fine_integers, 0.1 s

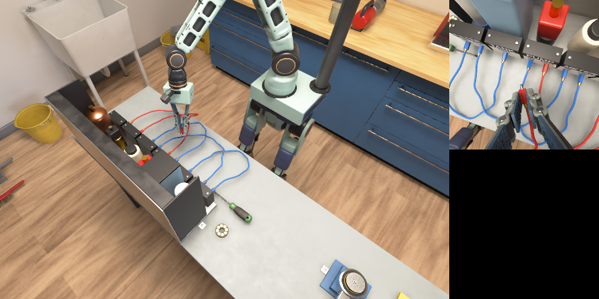R 456 -164 184, 22 14 -96, 52 -85 0, 12. Base. Camera 831 409 976, -42 -39 -82, -66 75 -2
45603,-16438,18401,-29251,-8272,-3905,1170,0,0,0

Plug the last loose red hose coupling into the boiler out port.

45822,-21653,19501,-30074,-6017,-3945,50,-4,2,-1
